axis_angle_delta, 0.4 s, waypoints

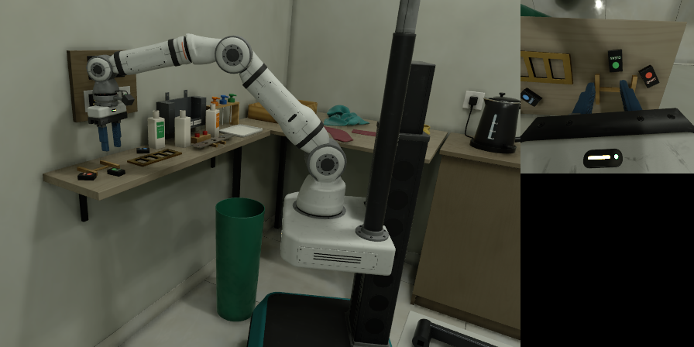R 700 39 883, -4 -2 -100, 31 95 -3, 40. Base. Camera 179 1183 1231, 6 -94 -33, -100 -8 6

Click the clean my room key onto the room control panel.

position: -2.1 2.5 -5.8; rotation: 0.37 0.93 0.01 13.3
base: 0.0 0.0 0.0
